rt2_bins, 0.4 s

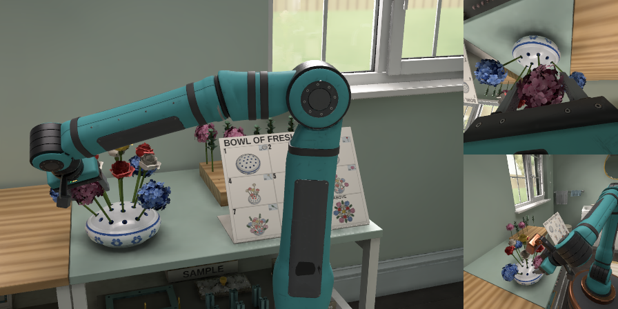R 260 476 966, 70 -9 -71, -12 96 -24, 75. Base. Camera -901 121 1423, 95 0 -30, 0 -100 -1

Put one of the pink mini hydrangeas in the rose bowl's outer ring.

0 143 124 105 128 128 128 86 128 128 128
